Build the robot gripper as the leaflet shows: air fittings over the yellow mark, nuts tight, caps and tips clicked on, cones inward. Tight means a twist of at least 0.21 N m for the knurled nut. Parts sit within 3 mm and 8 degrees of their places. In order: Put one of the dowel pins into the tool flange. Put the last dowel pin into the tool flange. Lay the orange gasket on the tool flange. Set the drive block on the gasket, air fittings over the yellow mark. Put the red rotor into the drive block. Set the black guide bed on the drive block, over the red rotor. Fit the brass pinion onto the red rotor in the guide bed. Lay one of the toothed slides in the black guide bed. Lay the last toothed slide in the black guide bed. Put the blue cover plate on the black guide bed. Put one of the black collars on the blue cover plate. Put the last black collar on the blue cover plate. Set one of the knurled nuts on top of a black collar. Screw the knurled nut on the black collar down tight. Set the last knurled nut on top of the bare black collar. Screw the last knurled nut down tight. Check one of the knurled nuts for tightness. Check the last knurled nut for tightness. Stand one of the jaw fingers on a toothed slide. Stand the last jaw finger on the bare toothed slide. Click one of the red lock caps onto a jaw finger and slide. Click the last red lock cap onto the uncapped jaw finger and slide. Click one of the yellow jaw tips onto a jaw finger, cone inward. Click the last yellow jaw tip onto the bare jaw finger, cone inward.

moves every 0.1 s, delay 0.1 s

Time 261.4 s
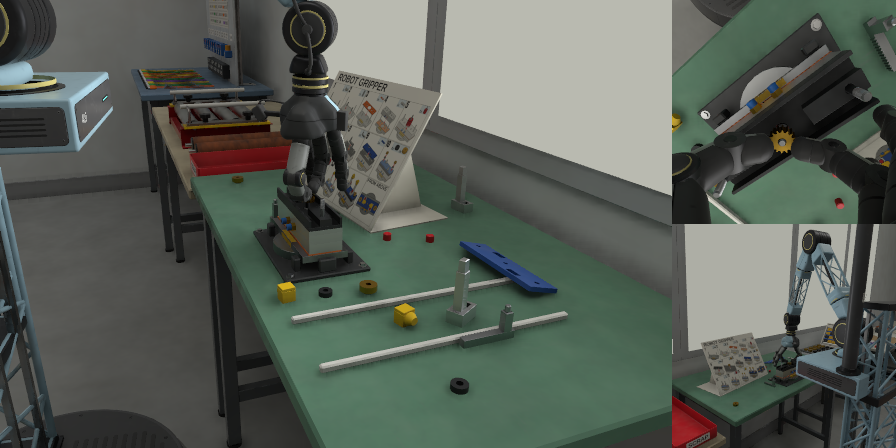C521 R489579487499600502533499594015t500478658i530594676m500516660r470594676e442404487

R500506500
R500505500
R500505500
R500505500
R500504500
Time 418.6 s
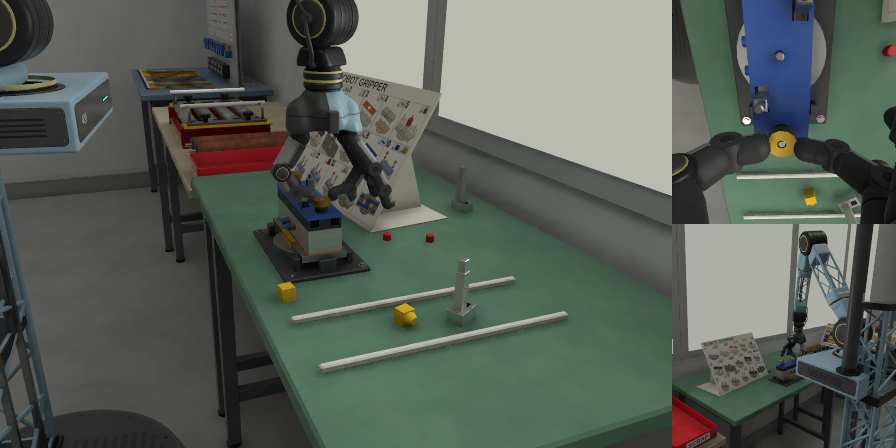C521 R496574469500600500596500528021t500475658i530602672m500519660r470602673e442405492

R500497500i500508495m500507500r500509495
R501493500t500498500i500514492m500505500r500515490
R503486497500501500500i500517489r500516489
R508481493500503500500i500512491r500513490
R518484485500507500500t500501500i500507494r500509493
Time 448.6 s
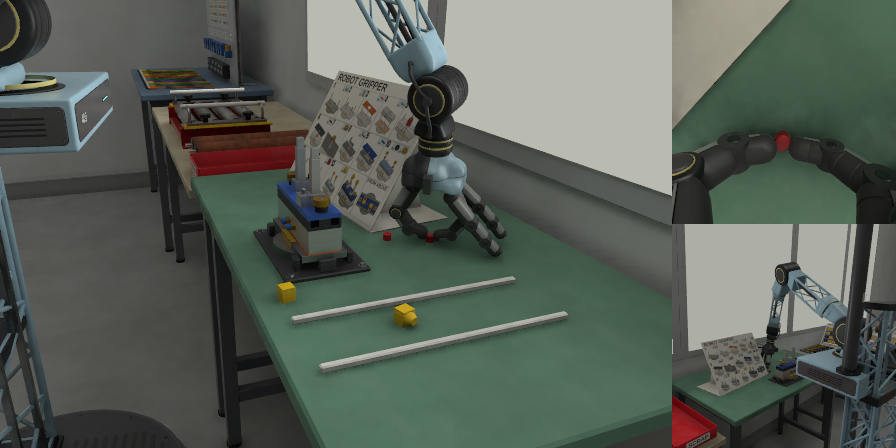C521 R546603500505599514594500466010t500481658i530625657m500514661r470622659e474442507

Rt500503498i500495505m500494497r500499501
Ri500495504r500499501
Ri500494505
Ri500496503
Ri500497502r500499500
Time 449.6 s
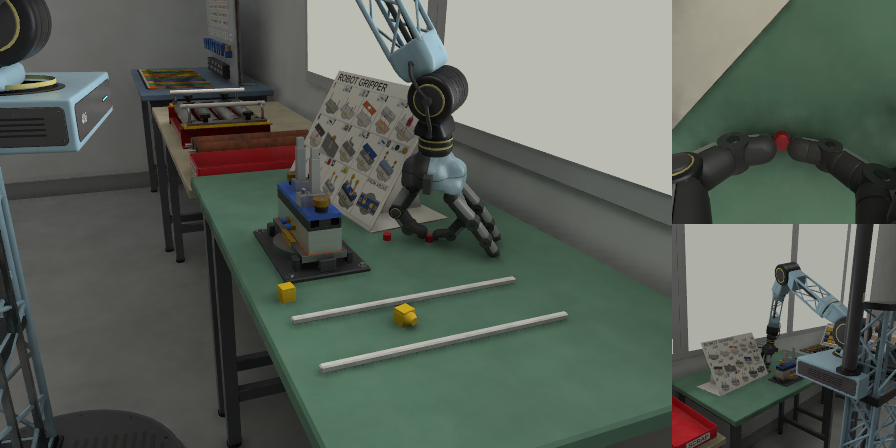C521 R546603500505599514594500466009t500481658i530615664m500513660r470618663e474442507

Rr500501499
hold
R500499501
R500497501
R500489500
R500478500t500504498i500499501
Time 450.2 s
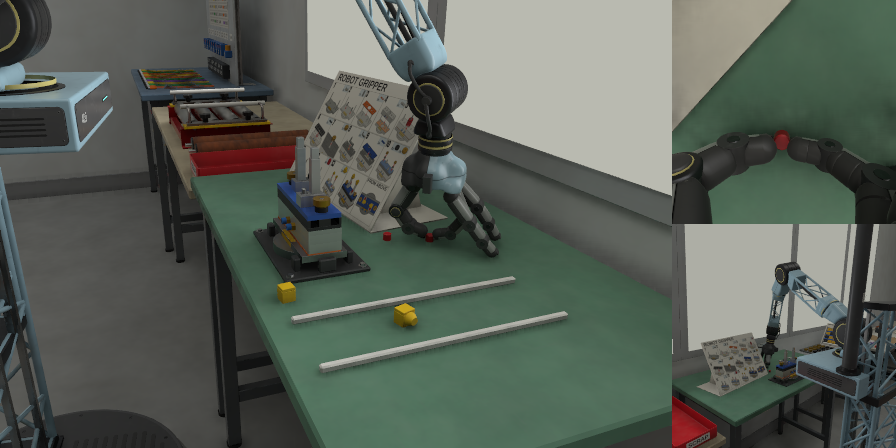C521 R546602500505599514594500466009t500481658i530615664m500513660r470616665e474441507

R500464500t500505498i500498502m500494497r500502498
R500454500i500497502m500493497e479475507
R501448499t500506497i500496503m500492496r500502499
R500446500
R500445500t500507497i500496502m500490495r500502499
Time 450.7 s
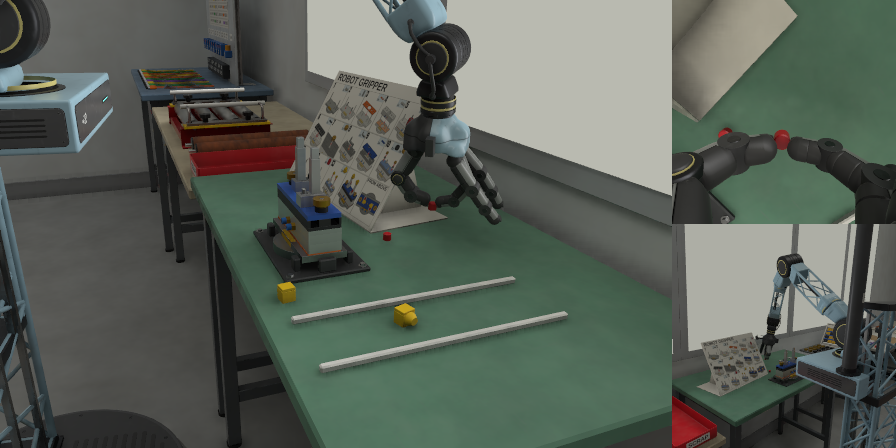C521 R547581500506599514594499466009t500482658i530612667m500513660r470615665e463428509

R500445499
R499447499500501501500t500508496i500496502m500489494r500498501
R498450496i500497502m500487493r500498501
R490460489499505501500t500509495i500496503r500499500e478480500
R482473479499509501500i500496503m500486492r500502499e479481499
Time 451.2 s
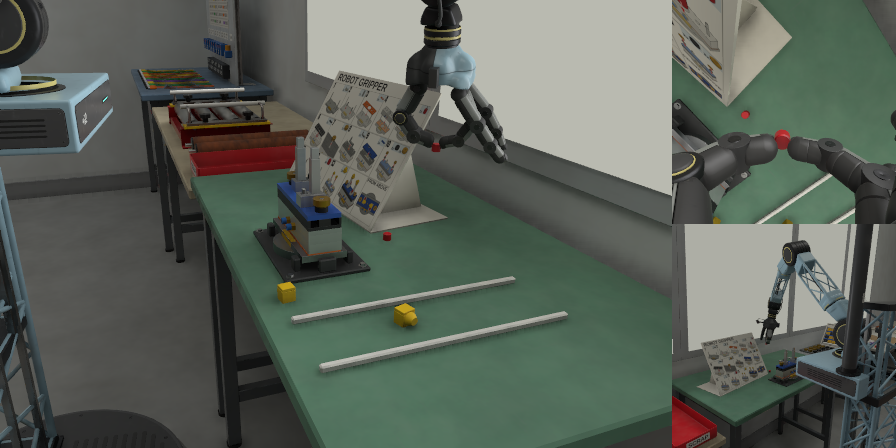C521 R546554499506599514593499464008t500482658i530606670m500513660r470610669e450414508

R472487470500513501500
R467496463500516501500t500510494i500496502m500484491r500503498
R464500460499517501500
R463500463499517501500t500511494i500496502m500483491r500499500
R459500470500518501500i500496502m500482490
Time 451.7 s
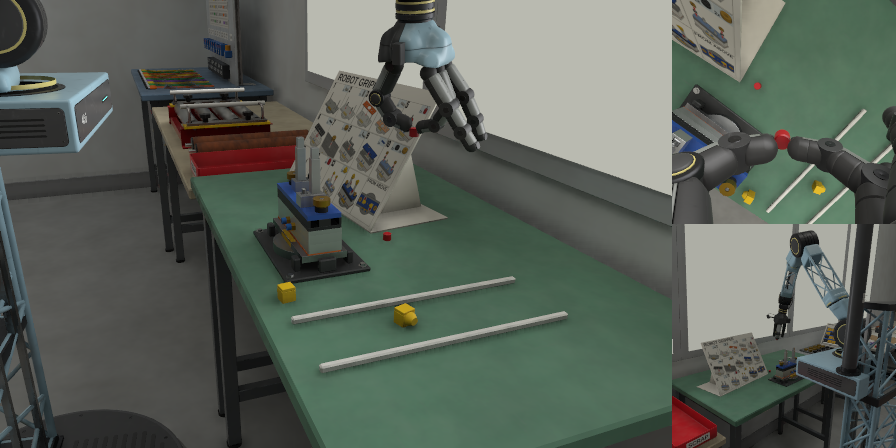C521 R530549482508599511581500441008t500482658i530601674m500513660r470610669e439405503

R455500479500518500500
R450500490499517500500t500512493i500496502m500482489r500502498e468481501
R447500498499517501500e465481504
R446501502500517501500e463482501
R448502502500517500500e464483498
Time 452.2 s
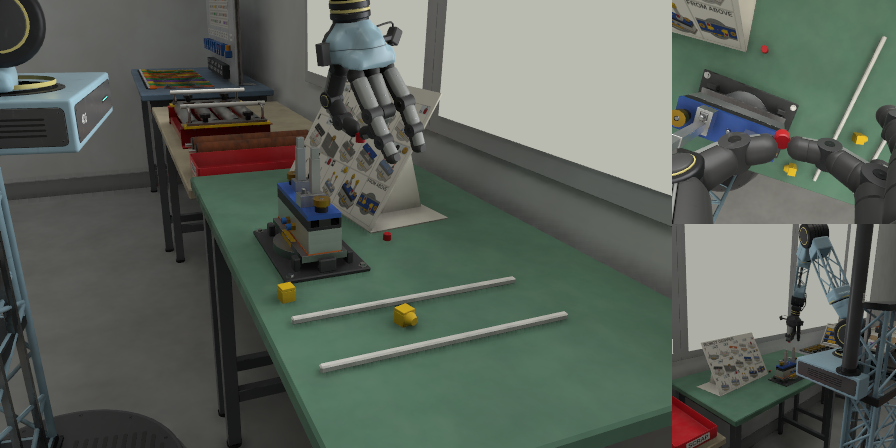C521 R505549475512599508558500419008t500482658i530596676m500513661r470602674e422395501

R457507502500514500500e475489498
R469512502500509501500
R484513501500505501500
R494509500
R498505500
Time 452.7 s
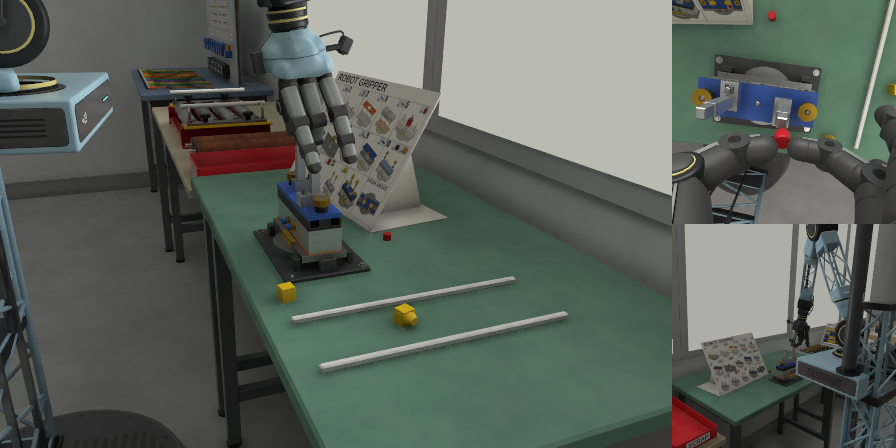C521 R488553475514599506542500409008t500482658i530596676m500513661r470602674e416392500

hold
hold
hold
Ri500505497r500504497
Ri500511494
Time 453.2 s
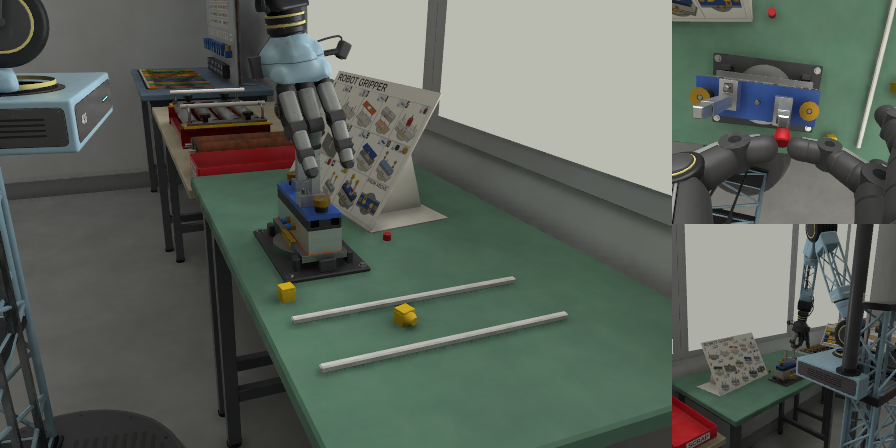C521 R488554475513599506542500409008t500482658i530596676m500513661r470602674e416392501

hold
Ri500510494r500504497
Ri500510494
Ri500510493r500504498
Ri500510493
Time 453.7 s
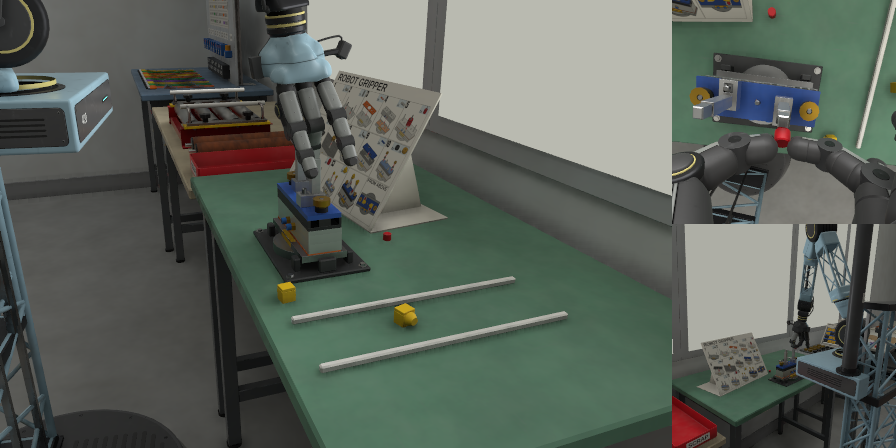C521 R488554475513599506542500409008t500482658i530612667m500513661r470599676e416392501

Ri500509493
hold
hold
R501497500
R504495499499500501500
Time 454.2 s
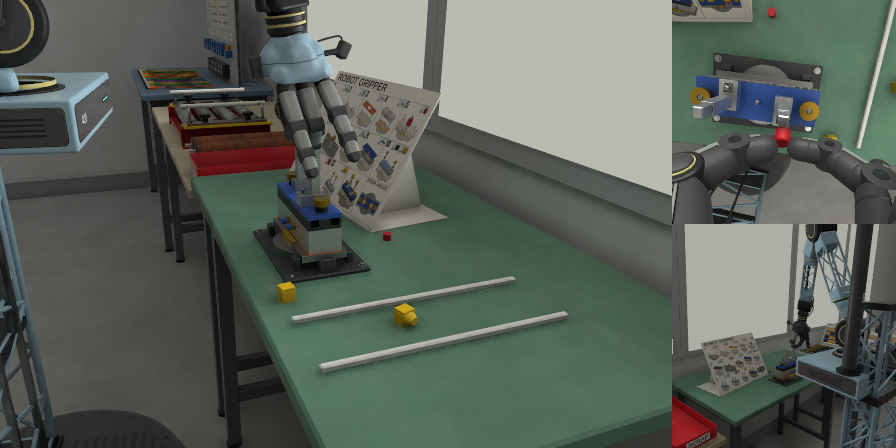C521 R488554475513599506542500409008t500482658i530622659m500513661r470602674e416392501

R515492497498500504500
R527491495497500506500
R540493492496500509500e532518517
R547497490495500511500e544526516
R551500490494500512500e549530511
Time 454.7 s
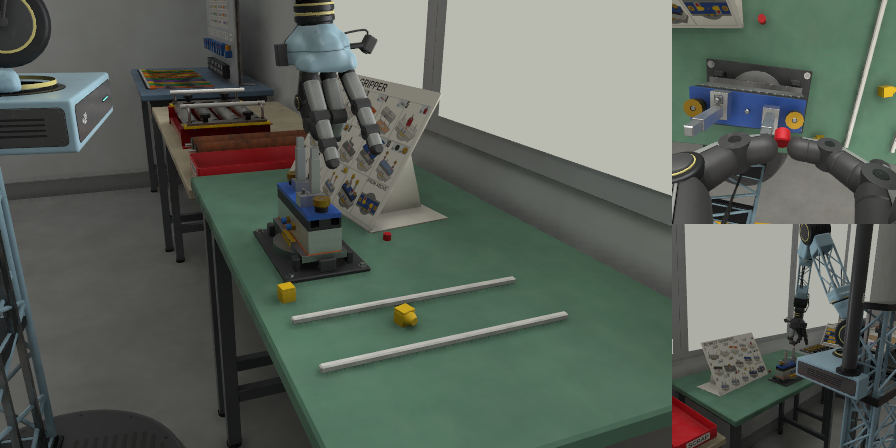C521 R500550473503600502542500409008t500482658i530622659m500513661r470602674e428399508

R552501493494500512500e549534511
R548503500494500511500e547538516
R544509509495500511500
R536521516495500509500
R527533518496500507500
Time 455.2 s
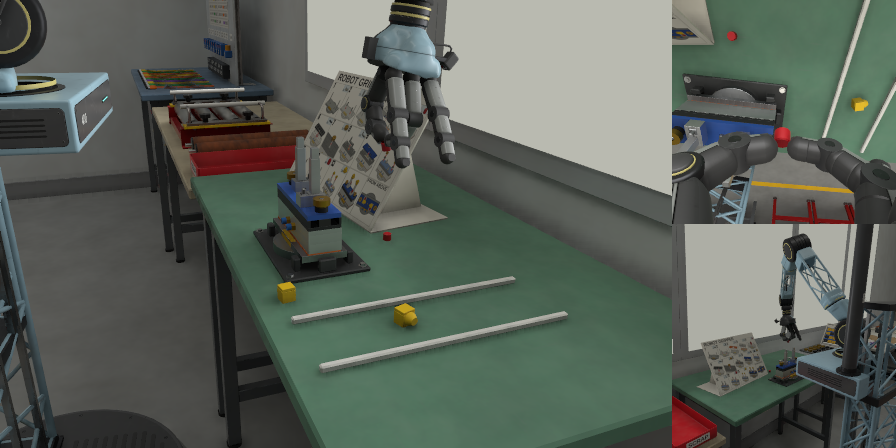C521 R525552473482598492542500409008t500482658i530622659m500513661r470602674e453419516

R519543518497499505500
R516548518498499504500
R514550518498500504500
R514549518498500504500
R514549517498500504500
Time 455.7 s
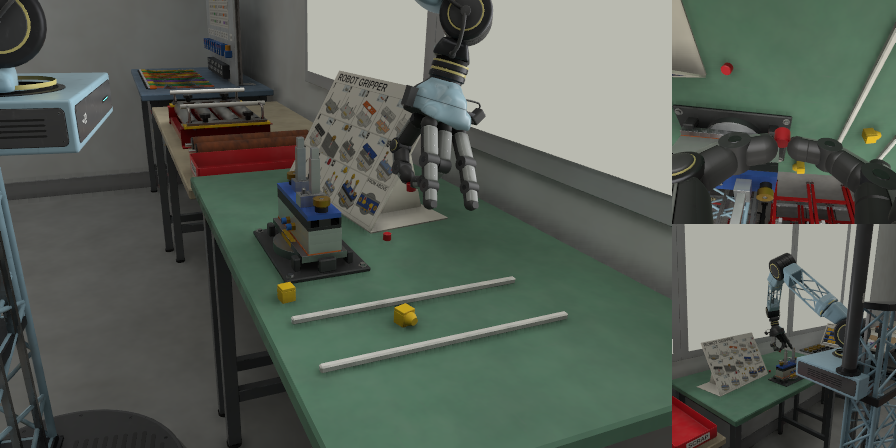C521 R534576482471595487542500409008t500482658i530622659m500513661r470602674e469442523

R514549517498500503500
R512545515499500503500e519544510
R510539513499500502500e515539508
R507527509499500501500
R504514504
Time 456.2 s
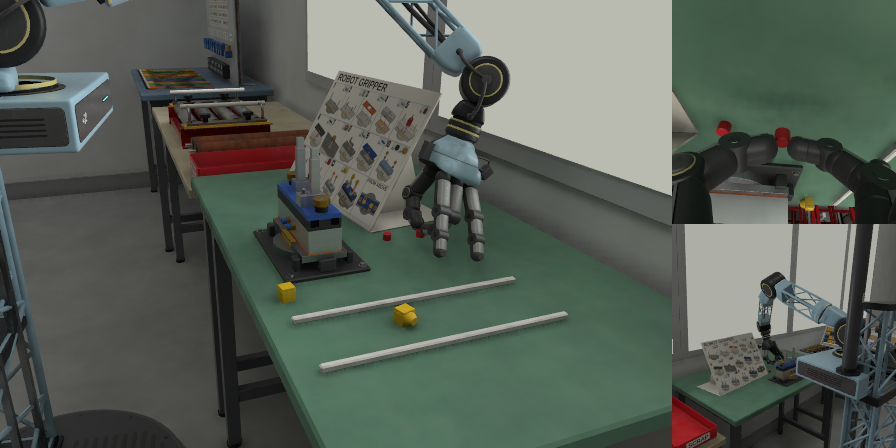C521 R540597489465592484542500409008t500482658i530622659m500513661r470602674e477461527

R501504501
hold
hold
hold
R500498500501500499500
